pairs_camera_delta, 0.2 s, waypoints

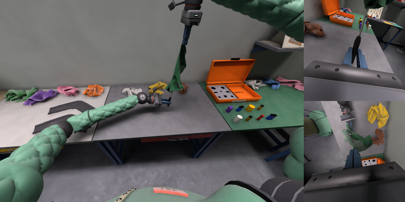R 167 -298 509, 0 71 70, -8 -70 71, 2. L 129 6 769, 96 13 24, 8 70 -71, 15. Base. Head -5 44. Camera 1441, 0 -71 -70

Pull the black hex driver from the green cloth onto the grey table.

R: position x=+0 y=-4 z=-3 grip=-2 | L: position x=+0 y=+3 z=+3 rotation rx=+0.0 ry=-0.3 rz=+0.1 grip=-13 | base forward=+0 left=+0 turn_left=+0.0
